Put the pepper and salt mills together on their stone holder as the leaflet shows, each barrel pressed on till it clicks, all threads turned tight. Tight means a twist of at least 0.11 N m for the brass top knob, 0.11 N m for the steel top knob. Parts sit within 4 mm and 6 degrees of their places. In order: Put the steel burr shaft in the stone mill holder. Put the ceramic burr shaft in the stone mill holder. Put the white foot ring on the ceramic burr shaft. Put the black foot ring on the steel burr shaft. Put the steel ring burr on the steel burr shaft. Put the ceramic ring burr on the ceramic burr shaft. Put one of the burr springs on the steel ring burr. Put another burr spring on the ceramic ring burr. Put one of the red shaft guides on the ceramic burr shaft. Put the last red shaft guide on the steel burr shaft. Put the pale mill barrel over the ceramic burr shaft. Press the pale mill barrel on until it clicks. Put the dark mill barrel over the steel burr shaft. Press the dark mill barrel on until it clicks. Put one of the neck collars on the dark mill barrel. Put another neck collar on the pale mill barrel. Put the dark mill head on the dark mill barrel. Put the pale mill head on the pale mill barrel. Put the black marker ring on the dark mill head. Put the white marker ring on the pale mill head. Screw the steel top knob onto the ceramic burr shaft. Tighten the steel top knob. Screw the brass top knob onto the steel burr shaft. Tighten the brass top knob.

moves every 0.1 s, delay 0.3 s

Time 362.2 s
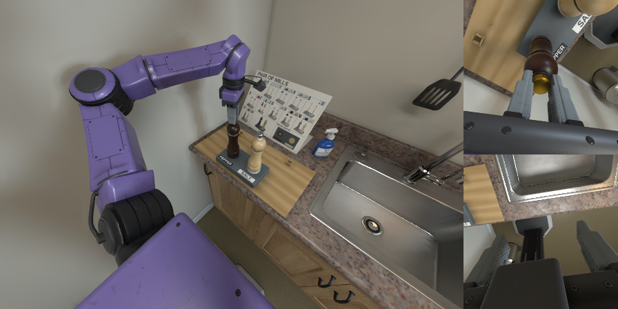C549 R621531293500600500576500435094e582521234 L503590373500600500448501415024e429543334 E541549

L499500500500570501500
L499500500500551500500
hold
L500500500500510501500
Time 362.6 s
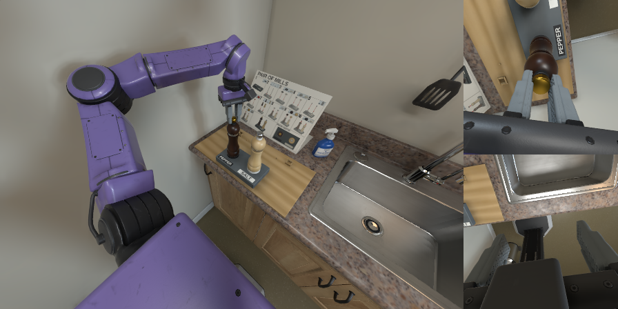C549 R621531293500600500576500435094e582521234 L503590373500600501402500480024e429542333 E541549

hold
hold
hold
hold
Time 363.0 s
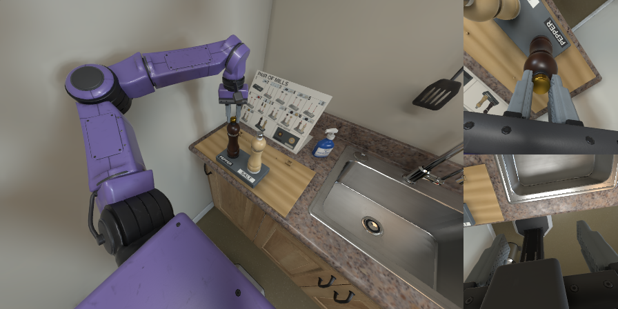C549 R621531293500600500576500435094e582521234 L503590373500600500400500505024e429541333 E541549

hold
L499501500
hold
hold
L499501500500500500510
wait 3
L500499499500488501500
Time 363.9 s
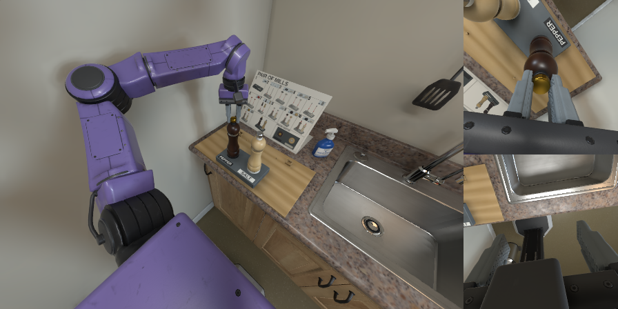C549 R621531293500600500576500435094e582521234 L503590374500600500400500505034e429542333 E541549

L500499499500466500500
L500500500500445500500
L500500500500432500500
L500500500500428500500
